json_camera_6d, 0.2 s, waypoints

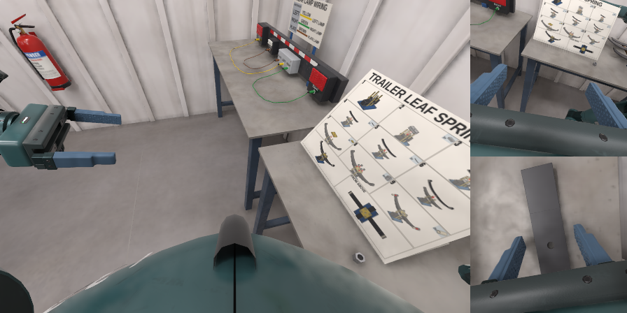R 684 51 572, -15 31 94, 93 -27 24, 68. L -231 -38 337, 89 0 45, 33 67 -66, 110. Base. Head 0 48. Camera 483, 0 -67 -74
{"right": {"position": [0.684, 0.051, 0.572], "rotation": [-0.324, -0.914, 0.246, 0.933, -0.266, 0.240], "gripper": 0.068}, "left": {"position": [-0.231, -0.038, 0.337], "rotation": [0.304, -0.738, -0.602, 0.334, 0.674, -0.658], "gripper": 0.110}, "base": [0.000, 0.000, 0.000], "head": [-0.001, 0.839]}

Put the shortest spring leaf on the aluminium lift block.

{"right": {"position": [0.684, 0.055, 0.576], "rotation": [-0.316, -0.915, 0.251, 0.938, -0.263, 0.226], "gripper": 0.068}, "left": {"position": [-0.231, -0.038, 0.337], "rotation": [0.304, -0.738, -0.602, 0.334, 0.674, -0.658], "gripper": 0.110}, "base": [0.000, 0.000, 0.000], "head": [-0.002, 0.836]}
